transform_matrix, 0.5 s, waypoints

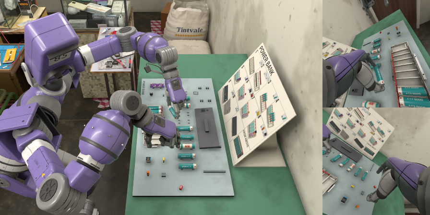R 509 -225 161, 0 -1 -100, 100 0 0, 51, tips 15 2 124, 15 92 126, 6 44 75, -10 41 66. L 548 34 69, -1 5 -100, -42 91 5, 41, tips 15 -8 125, 15 -83 125, 7 -45 63, -10 -43 56. Base. Camera 509 -857 911, -1 73 -68, 100 0 -1
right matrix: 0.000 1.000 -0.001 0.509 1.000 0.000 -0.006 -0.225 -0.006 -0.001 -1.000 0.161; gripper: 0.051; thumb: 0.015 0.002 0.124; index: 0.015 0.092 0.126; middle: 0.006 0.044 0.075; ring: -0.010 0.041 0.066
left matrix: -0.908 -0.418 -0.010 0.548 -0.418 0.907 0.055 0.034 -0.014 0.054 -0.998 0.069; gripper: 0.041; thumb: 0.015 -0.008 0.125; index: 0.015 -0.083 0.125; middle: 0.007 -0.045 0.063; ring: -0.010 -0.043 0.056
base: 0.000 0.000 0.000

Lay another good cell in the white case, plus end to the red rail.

right thumb: 0.015 0.002 0.125
left matrix: -0.921 0.388 0.043 0.514 0.390 0.917 0.085 0.040 -0.007 0.095 -0.995 0.068; gripper: 0.026; thumb: 0.016 -0.023 0.124; index: 0.016 -0.069 0.124; middle: 0.007 -0.044 0.064
